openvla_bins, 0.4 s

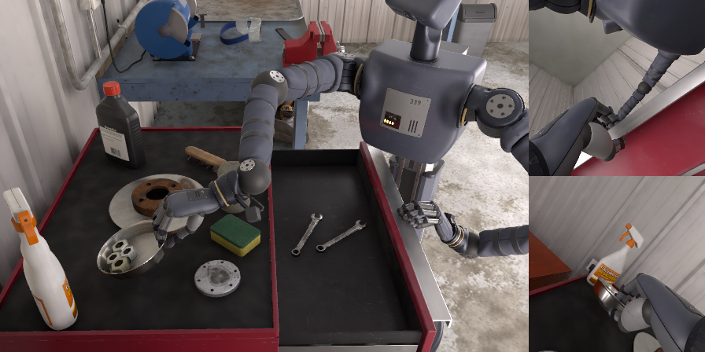R -199 134 953, -49 79 37, -82 -27 -51, 0, tips 17 40 123, 21 55 125, 6 51 125, -13 54 122, -28 61 109. L 366 107 1241, -100 5 1, 5 82 57, 14, tips 16 -33 123, 21 -61 125, 4 -62 124, -13 -62 121, -28 -60 109. Camera 877, 0 -82 -58

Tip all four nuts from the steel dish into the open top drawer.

184 105 128 130 149 130 0 128 128 128 128 128 128 128 126 127 128 127 128 128 128 128 128 128 128 128 128 128 0 128 128 128 128 128 128 128 128 128 128 128 128 128 128 128
